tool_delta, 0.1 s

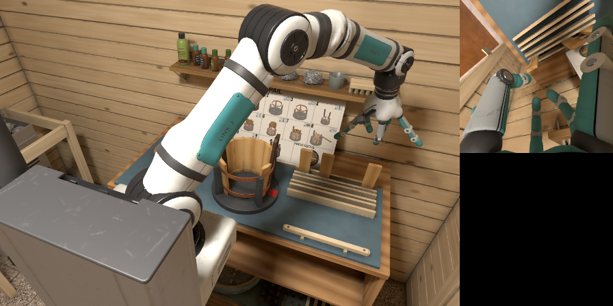R 441 527 777, 15 98 13, 29 -17 94, 39, tips 0 -28 147, 112 -37 130, 16 22 146, -16 22 147, -109 -35 133. Base. Camera 819, -1 61 79, 100 1 0

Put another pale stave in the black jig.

R475507541500500509501i501499499m500500500r500500500l496499496 B500500500
